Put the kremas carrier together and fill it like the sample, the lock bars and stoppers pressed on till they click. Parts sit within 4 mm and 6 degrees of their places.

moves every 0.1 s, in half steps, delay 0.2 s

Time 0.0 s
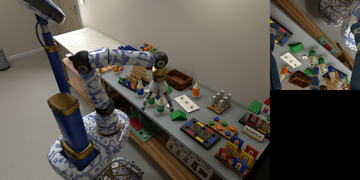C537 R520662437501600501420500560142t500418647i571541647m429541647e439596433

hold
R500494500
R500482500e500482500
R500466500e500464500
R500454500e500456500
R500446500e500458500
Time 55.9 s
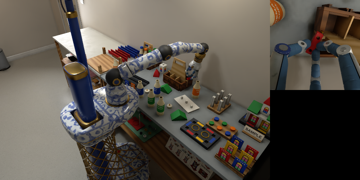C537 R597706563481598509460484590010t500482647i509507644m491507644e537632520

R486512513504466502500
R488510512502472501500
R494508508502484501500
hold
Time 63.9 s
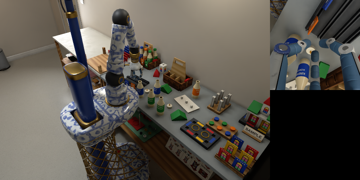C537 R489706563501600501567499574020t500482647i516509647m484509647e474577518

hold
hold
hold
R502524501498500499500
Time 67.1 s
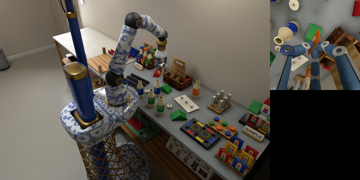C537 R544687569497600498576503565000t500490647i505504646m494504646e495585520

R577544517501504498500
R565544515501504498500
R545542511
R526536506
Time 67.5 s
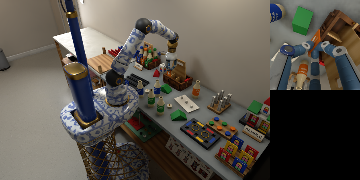C537 R561695572497600498578504562000t500490647i505504646m494504646e508596527

R510522502
hold
R498500499500500500500
hold
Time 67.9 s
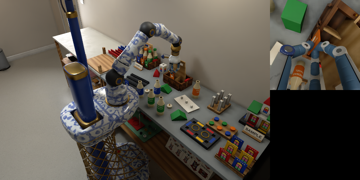C537 R565700573497600498578503562000t500490647i505504646m494504646e511599529

Rt501515492i486489490m511488491
R500500500
R500504500499496502500
R500508500501492503500
R500506500
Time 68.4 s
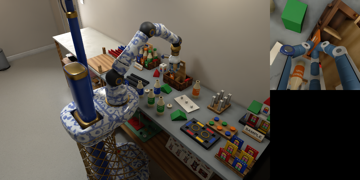C537 R565700573497600498578504562000t500489647i505504646m494504646e511600529

R500502500500498500500
hold
hold
R501498498t501515492i487488489m511489492
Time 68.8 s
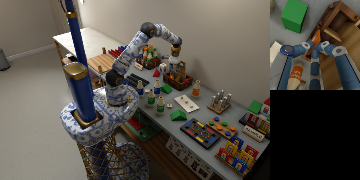C537 R564701573496600498576504565000t500489647i505504646m494504646e512600529

R501502498500498500500
R503506499
R502508501502498501500
R500508500
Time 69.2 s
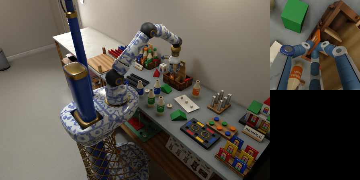C537 R565702573496600498575504566000t500489647i505504645m494504646e512601529

R500508500500500500500
R500510500t501515491m510489492
R500510500
R500508500
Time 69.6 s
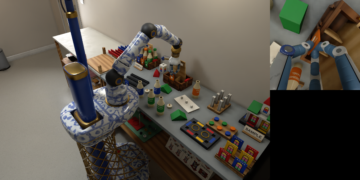C537 R565704573496600499575504566000t500489647i505504645m494504646e513601529

R500504500
hold
Rt501515492i487487489m509490493
hold
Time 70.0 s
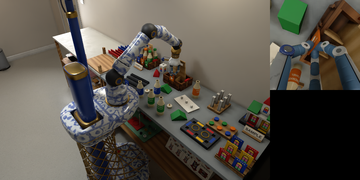C537 R565705573496600499575504566000t500489647i505504645m494503646e513602529

R500502500
R500520500
R500538500t501512494i490491492m507492495
R500538500t500504498i497497497m502497498
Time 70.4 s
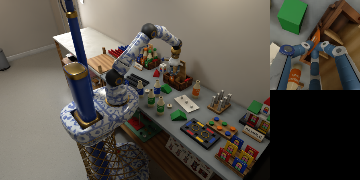C537 R565707573496600499575504566000t500489647i505504645m493503646e514603530

R501530498t500499500i501500500m499500500
R501516498t500499500i501500500m499501500
Rt500499500i501501500m498501500
Rt500498499i502501500m497501500
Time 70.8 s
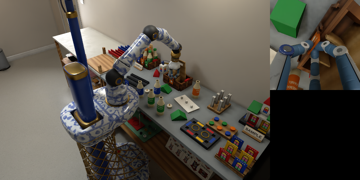C537 R565713573496600499575504566004t500487647i507505646m493504646e516606531

Rt500496499i505503500m493504500
Rt500496499i505502500m492504500
Rt500498500i505502501m493505501
Rt500501500m494504501
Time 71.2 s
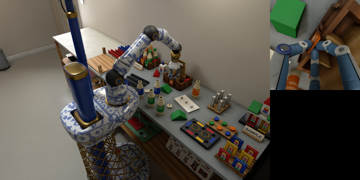C537 R565714573496600499575504566013t500482646i511507646m488507645e516606531

R500496500m495503502
R500474500i502501501
R495452502t500498500i503501500m494503502
R462446503500498500500t500498500m499500500
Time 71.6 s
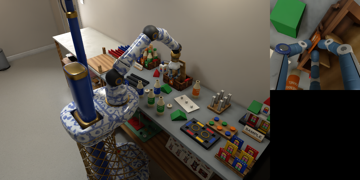C537 R565711573496600499575504566017t500484646i513508647m484509647e515604531

R425452503501498498500i502501500m501499500
R406460502501498498500
R400470501500498500500m502499500
R397484502500498500500
